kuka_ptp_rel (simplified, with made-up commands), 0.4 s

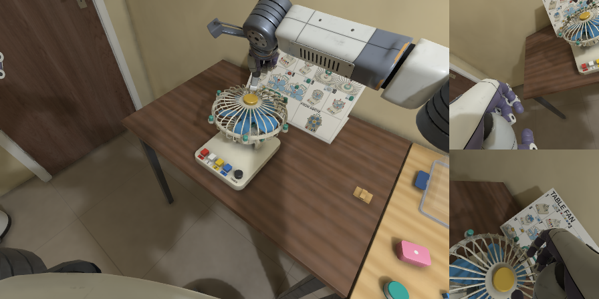R joints 96 1 -91 68 62 -73 65, 661 101 278, 2 1 -100, 99 12 2, 35, tips 15 12 111, 15 81 112, 7 43 74, -10 40 66, -21 39 60. L joints 101 114 -53 128 106 -94 17, 280 450 427, 0 0 -100, -100 0 0, 14, tips 17 -26 106, 17 -68 108, 6 -43 74, -10 -40 66, -21 -39 60. Torso joints 685. Base. Head 17 50. Camera 123 22 631, 61 18 -77, 29 -96 0

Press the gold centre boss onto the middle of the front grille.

R: PTP_REL {A1 -0.51, A2 4.16, A3 1.69, A4 3.10, A5 1.76, A6 -0.12, A7 -0.49}
R: GRIP(34.6)
L: PTP_REL {A1 -0.01, A2 -0.05, A3 0.06, A4 0.04, A5 0.00, A6 -0.04, A7 0.08}
L: GRIP(14.6)
